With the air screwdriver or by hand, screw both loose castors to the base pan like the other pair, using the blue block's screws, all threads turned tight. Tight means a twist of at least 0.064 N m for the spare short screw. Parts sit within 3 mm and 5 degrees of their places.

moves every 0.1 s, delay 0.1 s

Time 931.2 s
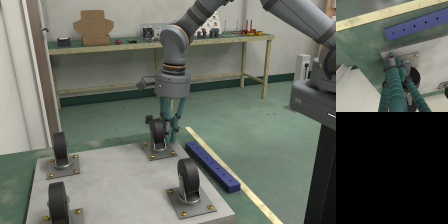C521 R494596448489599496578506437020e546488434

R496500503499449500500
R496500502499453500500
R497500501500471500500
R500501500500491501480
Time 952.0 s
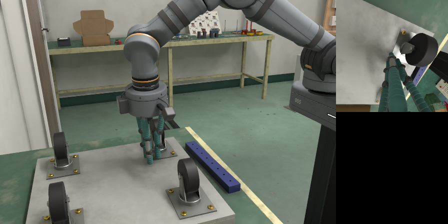C521 R483596421501600510508490599020e532494417

R504499502500444499500e510488503
R503500503500448499500e507491505
R502500502499468499500
R501500501500490500480
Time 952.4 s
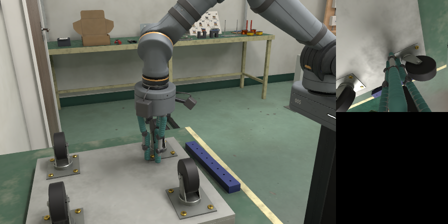C521 R484596422494600507435490576020e537488418

R500500500500500500500
R500500500500502500500
R500500500500502499500
R500500500500506499500
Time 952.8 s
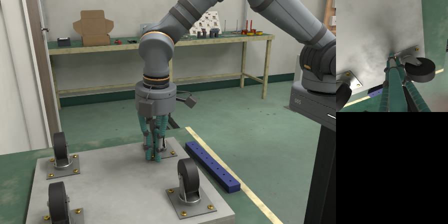C521 R484596422493600507434490574015e537488418

R499500499500525500500
R497500499500545500500
R496500499500555500500
R496500500500556501500
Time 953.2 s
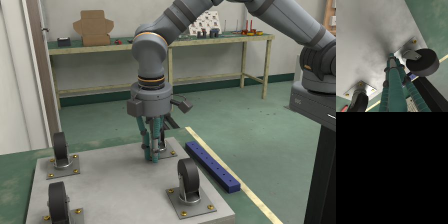C521 R483596421499600509474491596014e535490417

R496500500500556501500
R496500501501556501500
R496500502501556501500
R497500503500556501500e495512506
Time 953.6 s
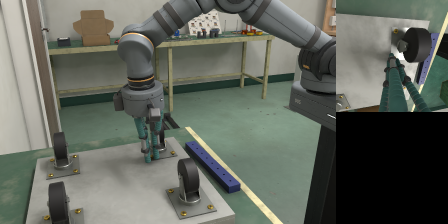C521 R482596422505600508546490588014e530496418

R498500504500556501500
R498500504501552501500
R499500502501532500500
R500500501501511500510
